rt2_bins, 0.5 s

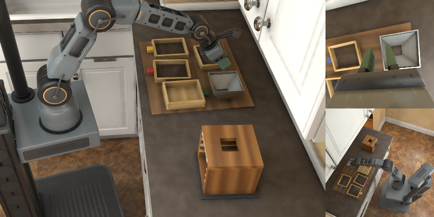R 663 -65 126, 59 -11 -80, -19 -98 0, 30. Base. Camera 43 -1103 1043, 25 67 -70, 95 -32 3

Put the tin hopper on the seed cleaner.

0 127 125 126 128 128 128 174 128 128 128
